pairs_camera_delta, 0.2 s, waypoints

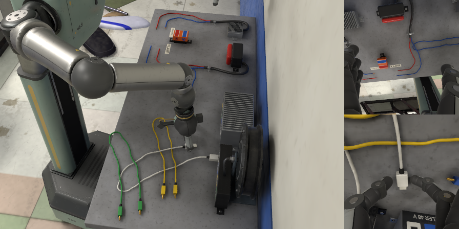R 54 99 1303, 9 67 74, -19 -71 67, 28, tips 0 -24 145, 23 101 130, 0 22 146, -23 103 128. L 184 -461 1398, -1 68 73, -35 68 -64, 126, tips 0 76 145, 23 -74 147, 0 -74 147, -23 -74 147. Base. Camera 1899, 1 -68 -73

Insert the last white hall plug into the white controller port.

R: position x=+1 y=+9 z=+10 rotation rx=+0.0 ry=+0.0 rz=-0.1 grip=+1 thumb thumb_x=+0 thumb_y=+0 thumb_z=+0 index index_x=+0 index_y=+2 index_z=-1 middle middle_x=+0 middle_y=+0 middle_z=+0 ring ring_x=+0 ring_y=+0 ring_z=+0 | L: position x=+0 y=+0 z=+0 rotation rx=-0.1 ry=+0.0 rz=+0.0
